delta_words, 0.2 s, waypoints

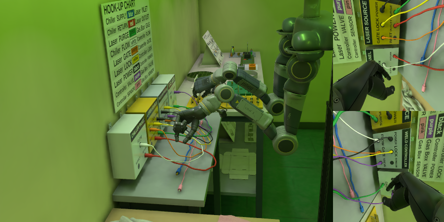R 127 560 1734, -12 71 70, -99 -5 -12, 8, tips 15 30 124, 15 64 126, 6 43 74, -10 40 66, -21 39 60. L 13 560 1222, -41 68 -61, 83 0 -56, 9, tips 15 -30 124, 15 -63 126, 6 -44 74, -10 -40 66, -21 -39 59. Base. Camera 730, -3 34 94, 100 8 0

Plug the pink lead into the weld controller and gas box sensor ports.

R right 2 down 16 near 13 cw 7t500500500i501500500m500500500r500500499l500500500 L left 5 down 15 near 41 tipaway 1 ccw 7 tipleft 1 close 1t500499500i500500500m500500500r500500499l499500500 B500500500
